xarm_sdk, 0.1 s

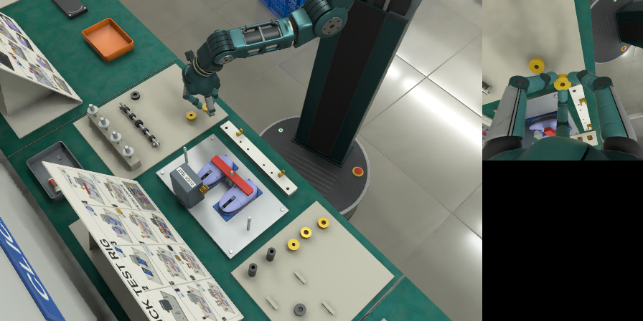R 365 -260 56, -4 9 -99, -43 90 10, 23, tips 0 -19 151, 16 9 152, -18 11 152. Base. Camera 971 211 1051, -44 -25 -86, -54 84 3
arm.set_servo_cartesian([365.5, -259.9, 56.0, 174.0, 0.1, -154.4])
arm.set_gripper_position(130)
arm.move_thumb(0.0, -19.4, 151.4)
arm.move_index(15.7, 9.1, 151.8)
arm.move_middle(-18.4, 10.6, 151.7)
base.move(0.0, 0.0, 0.0)

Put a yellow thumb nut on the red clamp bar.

arm.set_servo_cartesian([391.6, -225.3, 66.6, 174.0, 0.0, -147.3])
arm.set_gripper_position(44)
arm.move_thumb(0.0, -6.2, 144.8)
arm.move_index(-2.4, -1.4, 141.0)
arm.move_middle(0.0, 0.0, 141.5)
base.move(-0.1, 0.0, 0.0)
